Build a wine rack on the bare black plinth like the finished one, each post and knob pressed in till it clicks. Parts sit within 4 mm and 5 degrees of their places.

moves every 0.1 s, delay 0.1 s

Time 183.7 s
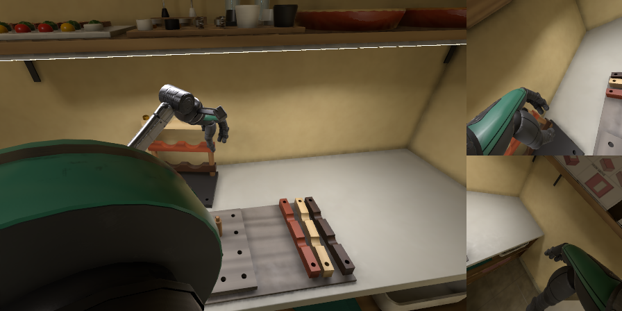C534 R608550269499600500583500557096t515488623i521606624m504606625r487607622l472604602e603555192 L487590392507599512452514413036t515479624i524428626m506428625r490460566l478461559e425582309 E556533

L511530460
L510528462
L508522469
L506516478
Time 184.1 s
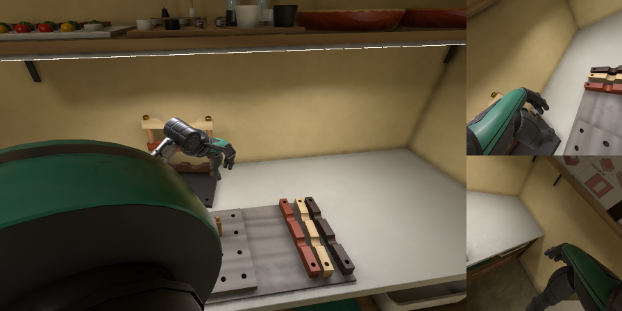C534 R607550269499600500582500557096t515488623i521606624m504606625r487607622l472604602e603555192 L492602375507599512452514414036t515479624i524428626m506428625r490460566l478461559e422590294 E556533

L504510487
hold
L500501499
hold
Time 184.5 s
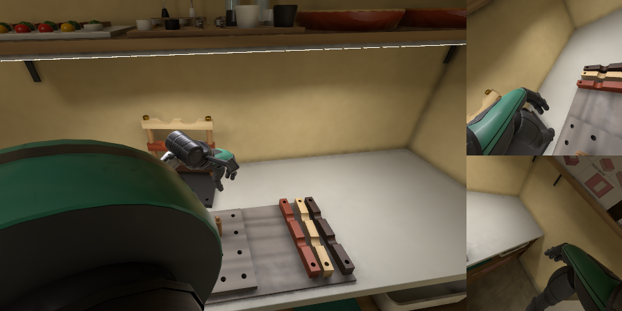C534 R607550269499600500583500557096t515488623i521606624m504606625r487607622l472604602e603555192 L493606371507599512452513414036t515479624i524428626m506428625r490460566l478461559e421592288 E556533

L500500500
B502499504
B507494514
B514488528
B522482542
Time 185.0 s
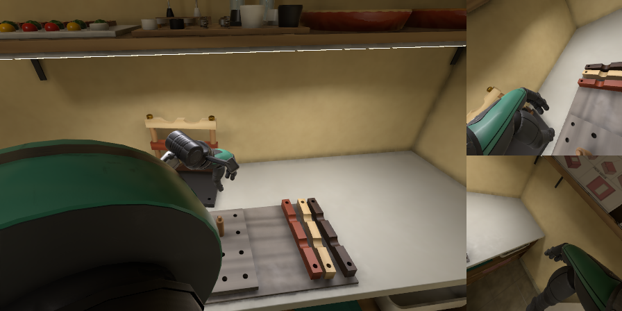C534 R608550269500600500582500557096t515488623i521606624m504606625r487607622l472604602e603555191 L494606371507599511452513414036t515479624i524428626m506428625r490460566l478461559e423592289 E555533

B529477554
B534474564
B537472569
B538472571
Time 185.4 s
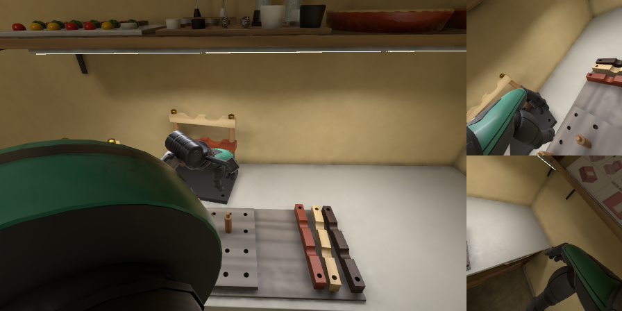C534 R607550269499600500583500556096t515488623i521606624m504606625r487607622l472604602e600555190 L493606371507599511451513414036t515479624i524428626m506428625r490460566l478461559e421592291 E556533

B537472571
B535474567
B531476558
B525481547
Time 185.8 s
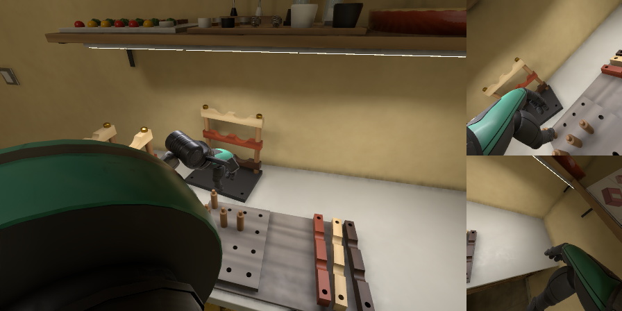C534 R607551269499600500583501556096t515488623i521606624m504606625r487607622l472604602e603555192 L493606371507599511451513414036t515479624i524428626m506428625r490460566l478461559e421592289 E556533

B518486535
B510492520
hold
hold
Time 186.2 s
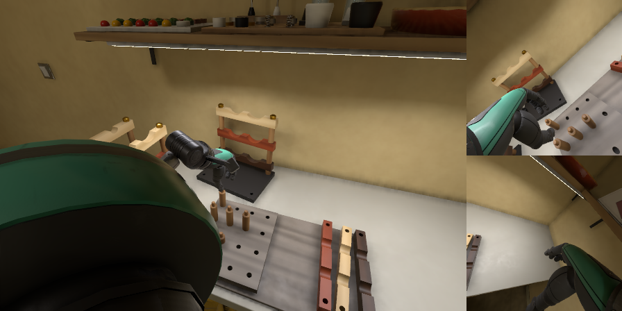C534 R607551269499600500583501556096t515488623i521606624m504606625r487607622l472604602e602555192 L493606371507599511451513414036t515479624i524428626m506428625r490460566l478461559e420592288 E556533

hold
hold
hold
L501507495499504501500t500498500i500502500m500501500
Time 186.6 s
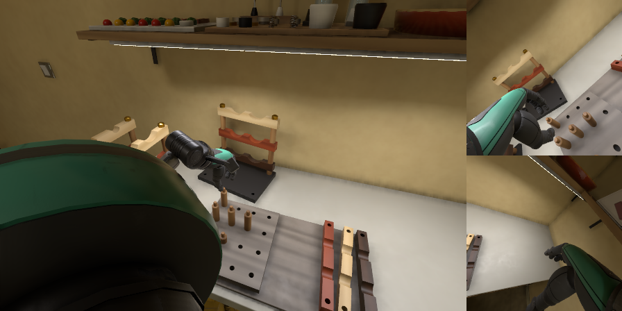C534 R608550269500600500583500557096t515488623i521606624m504606625r487607622l472604602e603555192 L493606371507599511451513414036t515479624i524428626m506428625r490460566l478461559e422592288 E556533

L499515489499508501500t500495500m500502500
L496522484499512502500t501488498i499506499m500505499r500499498l501500498
L496527479498516502500t501500500i500501500m500501500r499500500l501500500
L496531477497518503500t500503500
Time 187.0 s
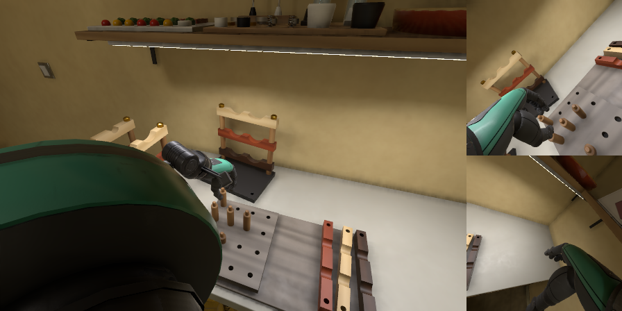C534 R608550269499600500583500556096t515488623i521606624m504606625r487607622l472604602e603555192 L492613365506599509439511421025t515471624i523432625m506431625r490459565l479461558e419591284 E556533

L497532477497518503500r500500501
L498531478497518502500i500499500
L498528480497516502500
L498522486498511502500
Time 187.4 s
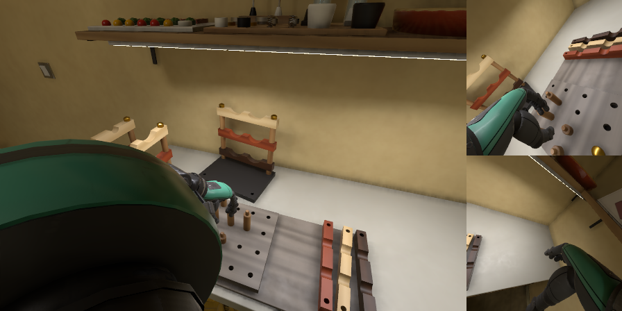C534 R607550269499600500583500556096t515488623i521606624m504606625r487607622l472604602e603555192 L491627355504600503420505440031t515476624i524430625m506430625r490460566l479461559e414587277 E556533

L499517492499507501500
L499509496
hold
hold
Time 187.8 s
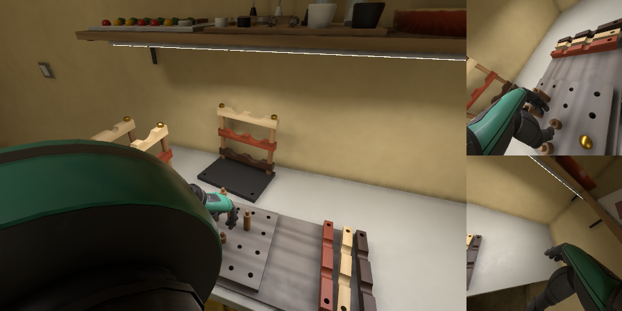C534 R608550269499600500583500557096t515488623i521606624m504606625r487607622l472604602e603555192 L490633351503600502415503447032t515476624i524430625m506430625r490460566l479461559e413586276 E556533

hold
L499506501t500496500i500505500m500505500
L498513502500500499500
L498514502t500496500i500505500m500505500
L499512501t500497500i500505500m500505500
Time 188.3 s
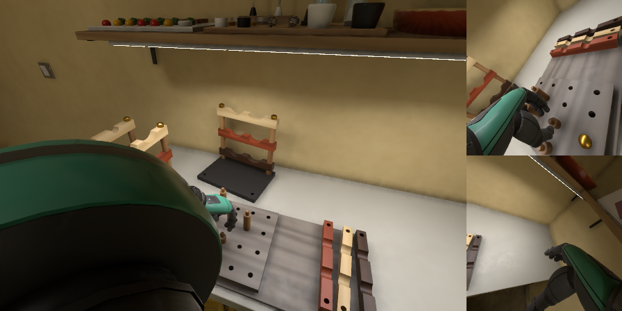C534 R607550269499600500583500557096t515488623i521606624m504606625r487607622l472604602e603555192 L490636352503600502415504447025t515474624i524434625m506433625r490460566l479461559e413586275 E556533

L500508500t500497500i500505500m500505500
Lt500497500i500505500m500505500
L500501500t500497500i500505500m500505500
Lt500496500i500505500m500505500
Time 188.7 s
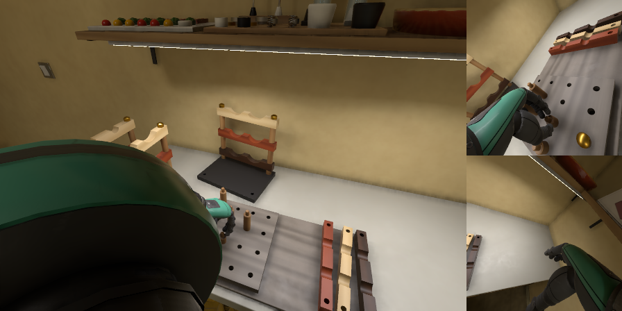C534 R607550269499600500583500557096t515488623i521606624m504606625r487607622l472604602e603555192 L490640352504600502415504447016t515470624i524439626m506439625r490460566l479461559e414587275 E556533

Li500506500m500505500
Lt499496500i500506500m500505500
Lt499496500i500506500m500505500
Lt500499499i500502499m500501499
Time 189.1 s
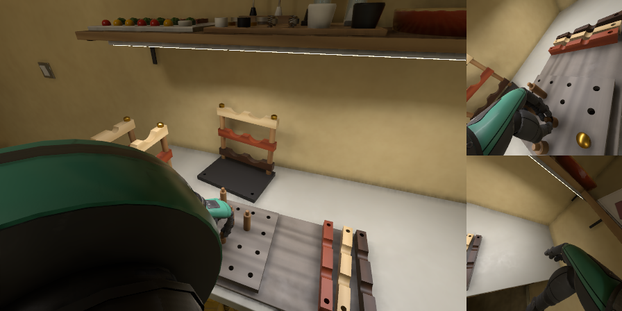C534 R608550269499600500583500557096t515488623i521606624m504606625r487607622l472604602e603555192 L490640352504600502415504447007t515467624i524445626m506445625r490460566l479461559e414587275 E556533

L500499500t501494498i499503498m500502498r500500498l500500499
Li499502498r500500497l500500497
L500498500t501495499i500499499m500501499
L500497500i500498499r500500497l500500498
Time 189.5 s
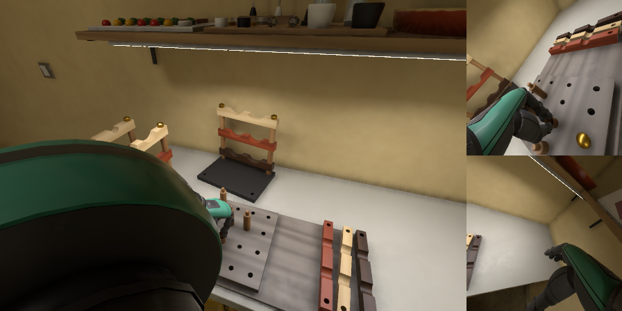C534 R608550269499600500583500557096t515488623i521606624m504606625r487607622l472604602e603555192 L490640352504600502415504447005t515467624i523449626m506446625r490460564l479461558e414587275 E556533

Ll500499498
L500495500i500500499m500501500r500499498
L500488499
L499480501
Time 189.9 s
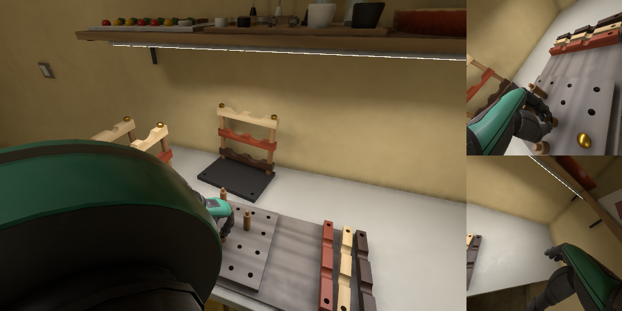C534 R608550269499600500583500557096t515488623i521606624m504606625r487607622l472604602e603555192 L490638352504600502415504447005t515466624i524446625m506445625r490459561l478460555e414587275 E556533

L498474507499498500500
L496469514499495500500t501497499i499503499
L495464522500492500500
L493462529500490500500
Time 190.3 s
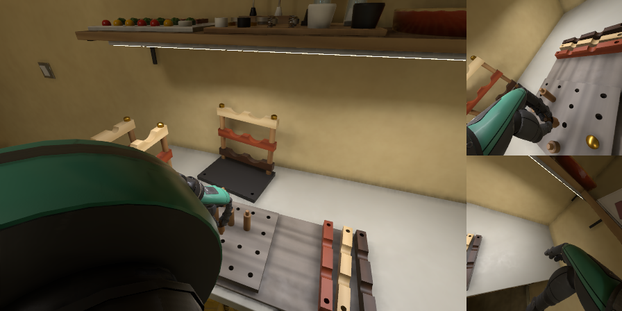C534 R608550269499600500583500557096t515488623i521606624m504606625r487607622l472604602e603555192 L489627355504600501417504444005t515466624i524446626m506445625r490459561l478460555e413585278 E556533

L491462532500489500500
L490469535500487500500
L490483538501484500500
L489497540501482500500
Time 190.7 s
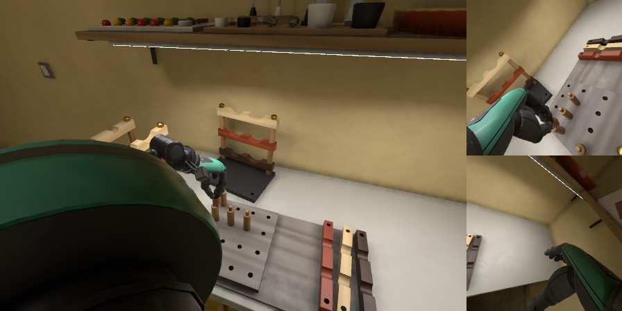C534 R607550269499600500583500557096t515488623i521606624m504606625r487607622l472604602e603555192 L485612369504600501428504431005t516466624i524447626m506445625r490459561l478460555e414584288 E556533

L488508542500482500500
L488514544500482501500t501496499e508497522
L488517544501482501500t501495499m500502499r499500499
L488518544501482500500l500500499
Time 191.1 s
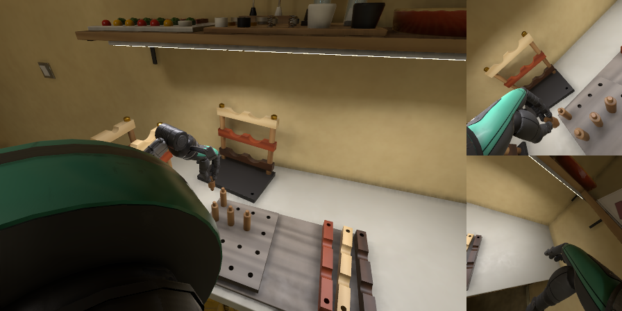C534 R607550269499600500583500557096t515488623i521606624m504606625r487607622l472604602e603555192 L480614388503600502449503414005t516466624i524447626m506445625r490459561l478460555e418583298 E556533

L488518544501482500500
L488518544501482500500r500499499
L488518545501482501500
L489518545501482501500
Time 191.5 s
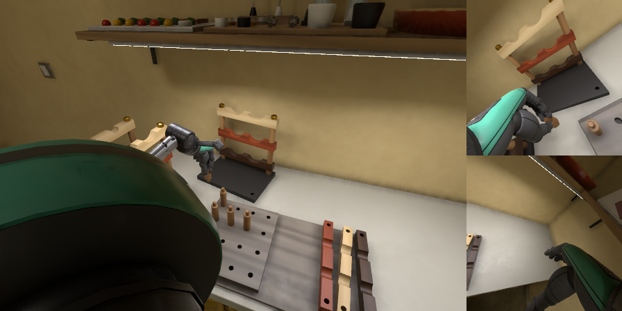C534 R608550269499600500583500556096t515488623i521606624m504606625r487607622l472604602e603555192 L474621407502600502474503403005t516466624i524446626m506445625r490459560l478460554e425583309 E556533

L489518544501482500500
L489518543501483500500
L489517540501484501500
L490515533501486501500
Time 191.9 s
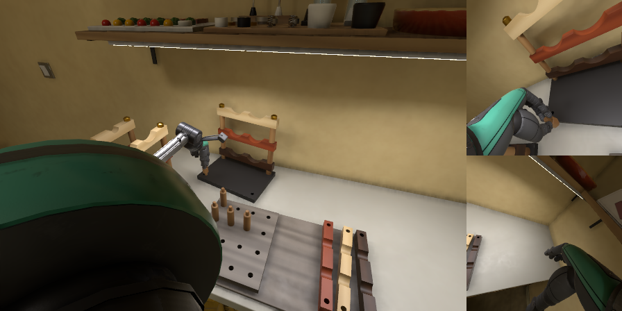C534 R608550269500600500583500556096t515488623i521606624m504606625r487607622l472604602e603555192 L469629426501600502501502400005t516466624i524446626m506445625r490458559l478460554e436580321 E556533

L494514522501491501500
L497511512501495501500
L499506504
Lt500497499i499502499m500501499
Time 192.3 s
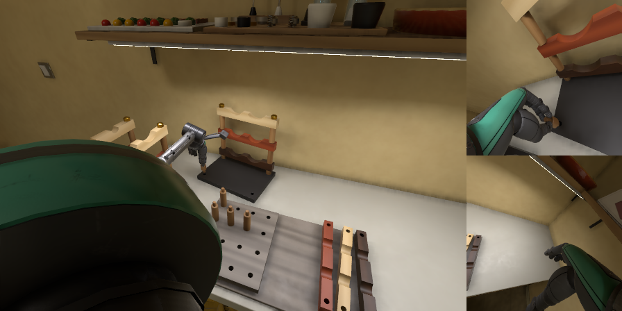C534 R607550269499600500583500556096t515488623i521606624m504606625r487607622l472604602e603555192 L466634437499600503516503401005t516466624i524446626m506445625r490458559l478460554e448577329 E556533

hold
Lr500500501
L501502500l501500501
L501507501
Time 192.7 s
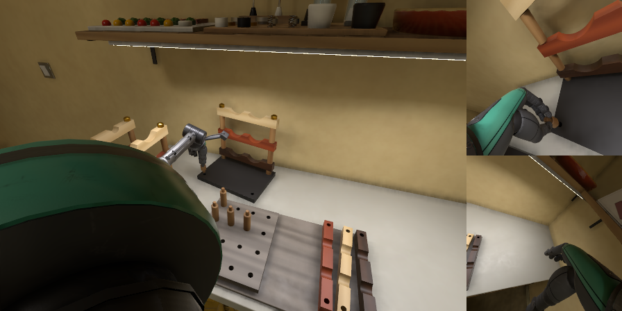C534 R608550269499600500583500557096t515488623i521606624m504606625r487607622l472604602e603555192 L466635437499600503516504401005t516466624i524446626m506445625r490458559l478460554e448577329 E556533

L500510501
L500508500
L500507500
L501506500
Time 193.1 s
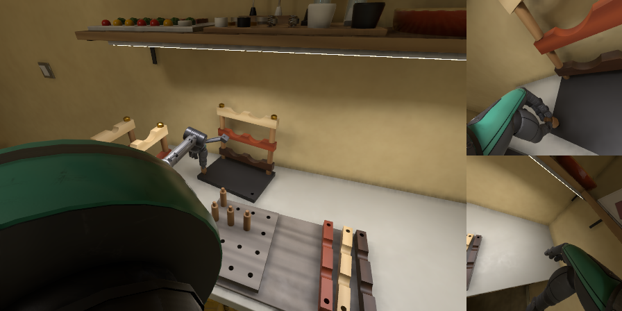C534 R607550269499600500583500557096t515488623i521606624m504606625r487607622l472604602e603555192 L466638437499600503516504401005t515466624i523446626m506445625r490458560l479460555e450578329 E556533

L502505500
hold
hold
hold
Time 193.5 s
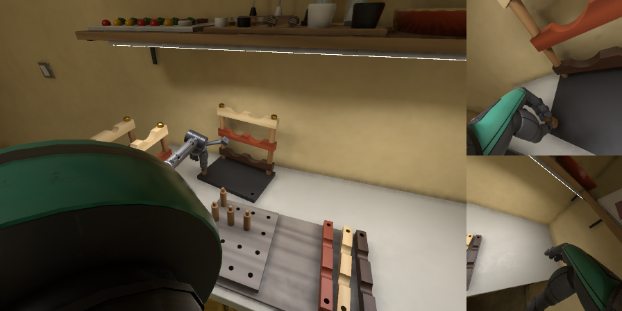C534 R607550269499600500583500557096t515488623i521606624m504606625r487607622l472604602e603555192 L466640437499600503516504401005t515466624i523446626m506445625r490458560l479460555e451578330 E556533

hold
L500503500
L500507500t501493498i499504499m499503499
L500512499t501491497i499505498m499504499r500500498l500499498
L499517498t501490497
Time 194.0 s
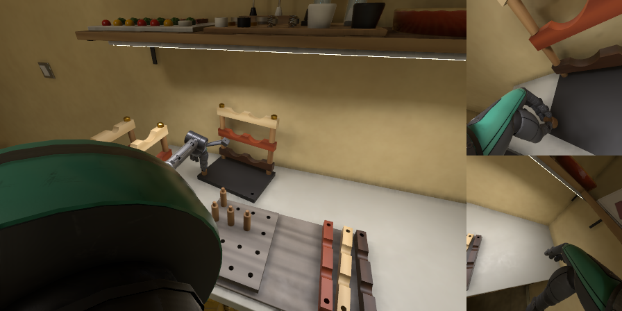C534 R607550269499600500583500557096t515488623i521606624m504606625r487607622l472604602e603555192 L466642438499600504516504401004t516465624i523447626m506446625r490458560l479460555e452579330 E556533

L499520497t501489497i499505498m500504499r500499497l500499498
L499522496t501487496i499506497m500505498l500499498
L499524496t501487496r500499498
L499525497
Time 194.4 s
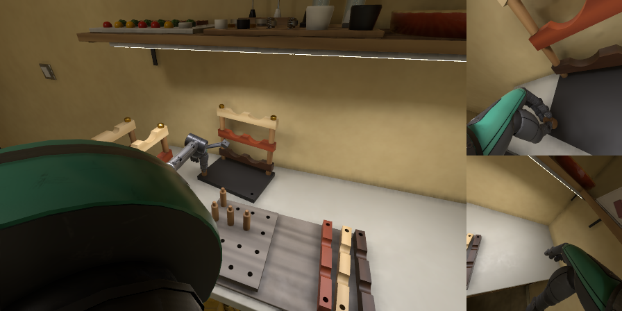C533 R607550270499600501583500556096t515488623i521606624m504606625r487607622l472604602e603556194 L466642439499600506516506401004t515465624i524447625m506446624r490457558l478459552e453579332 E556533

L499525497m500505499r500500499
hold
hold
L499516498
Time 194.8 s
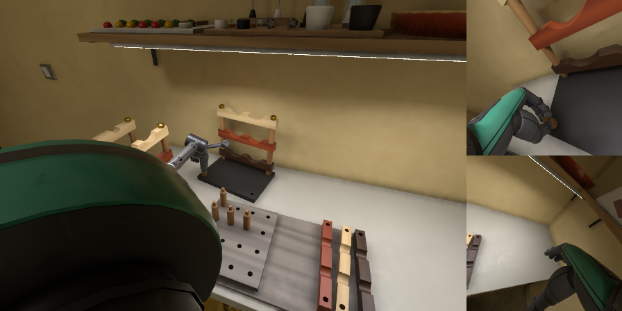C533 R607550270499600501583500556096t515488623i521606624m504606625r487607622l472604602e603556194 L466642440499600506515506401004t516465623i524447625m506446623r490457556l478458551e453579332 E556533

L499507499
L499500500
L500494500
L500494499
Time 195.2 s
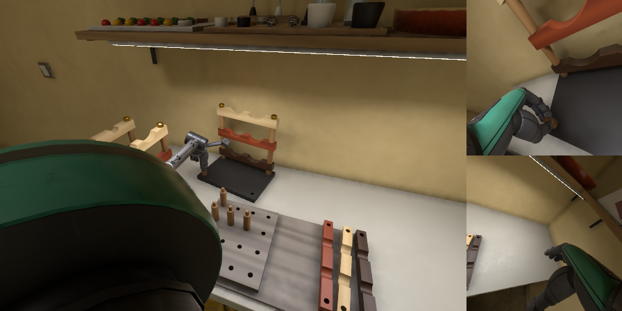C534 R607550269499600500583500557096t515488623i521606624m504606625r487607622l472604602e603555192 L466642437499600503516504401004t516465624i524447625m506447624r490457556l478458551e452579329 E556533

Lt501487496i498505499
L500495500m500506497
Lm499507496
Lt500490497m499506497
